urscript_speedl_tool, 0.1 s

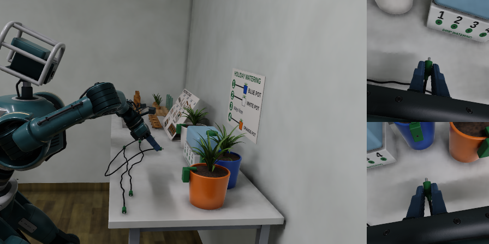R -72 421 1337, 66 74 12, 19 -1 -98, 14. L -132 476 1678, 70 70 14, 21 -1 -98, 14. Base. Camera 584, 2 23 97, 100 -8 0

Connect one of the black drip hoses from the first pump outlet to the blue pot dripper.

speedl(in_tool([0.085, -0.013, 0.205, 0.01, -0.01, -0.02]), a=5) # right
rq_move(255) # right
speedl(in_tool([0.057, 0.032, 0.223, -0.02, -0.01, 0.03]), a=5) # left
rq_move(255) # left
set_base([0.000, 0.000, 0.00])
